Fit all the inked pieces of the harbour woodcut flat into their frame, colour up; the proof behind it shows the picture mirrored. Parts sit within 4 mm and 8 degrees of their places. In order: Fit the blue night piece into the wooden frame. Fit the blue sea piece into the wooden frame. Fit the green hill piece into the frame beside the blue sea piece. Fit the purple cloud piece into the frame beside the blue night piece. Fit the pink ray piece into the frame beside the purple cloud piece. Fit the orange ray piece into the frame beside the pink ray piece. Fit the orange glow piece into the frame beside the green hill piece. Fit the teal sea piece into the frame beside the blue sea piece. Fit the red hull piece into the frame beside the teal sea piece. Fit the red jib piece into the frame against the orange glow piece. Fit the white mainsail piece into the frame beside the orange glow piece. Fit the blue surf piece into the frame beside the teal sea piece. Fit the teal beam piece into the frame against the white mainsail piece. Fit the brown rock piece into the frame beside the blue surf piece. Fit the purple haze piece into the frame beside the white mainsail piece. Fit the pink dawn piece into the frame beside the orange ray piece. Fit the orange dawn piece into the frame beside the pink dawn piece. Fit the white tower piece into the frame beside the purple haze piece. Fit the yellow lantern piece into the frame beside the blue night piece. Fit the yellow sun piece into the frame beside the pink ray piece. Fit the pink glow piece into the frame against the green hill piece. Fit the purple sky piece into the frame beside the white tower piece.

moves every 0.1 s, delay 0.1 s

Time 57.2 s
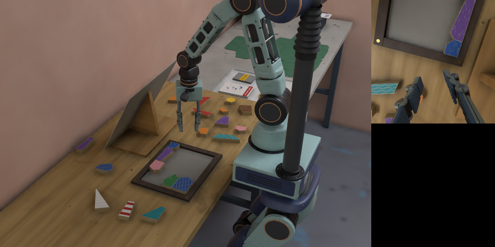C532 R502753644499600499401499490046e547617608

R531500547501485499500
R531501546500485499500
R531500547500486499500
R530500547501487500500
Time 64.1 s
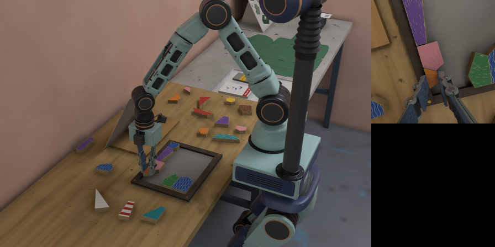C532 R465763589500600501590501456021e521628604

hold
R499500500501499500526
hold
R500500500500500500500
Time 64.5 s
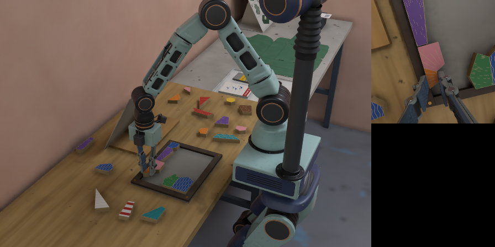C532 R465763589500600501590501456024e521628604

hold
hold
R501492501
R503481504
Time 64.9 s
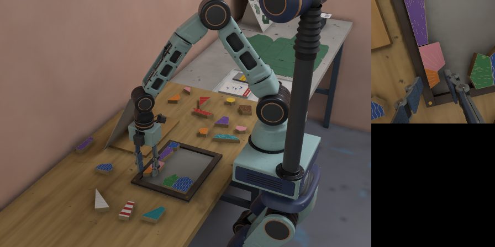C532 R465763589500600501590501456047e521628604

R510477515500501500500
R519480529500502500500
R525486539
R528492543499502500500
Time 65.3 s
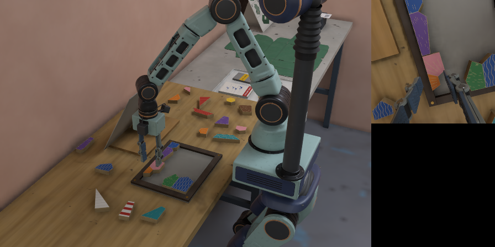C532 R470755596499600502589501455047e530623606

R529497545
R528499544500502499500
R529499545
R529500545501502500500
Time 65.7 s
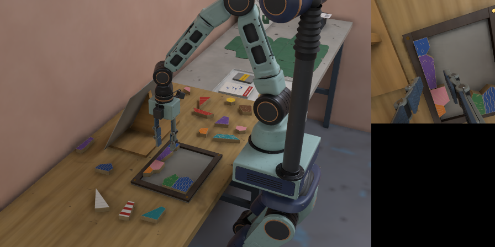C532 R482753616499600500588501453047e541619610

R529500545500503500500
R529500544
R529500545501502499500
R529500545501502499500
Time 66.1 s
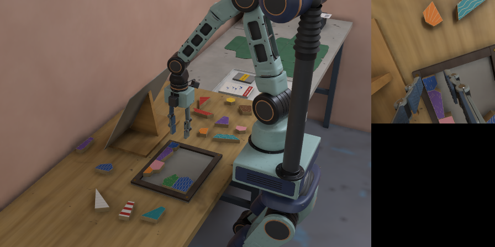C532 R494753636499600500587501450047e548617614

R529500544501502500500
R529500545500503500500
R529500545500503499500
R528500544501502499500
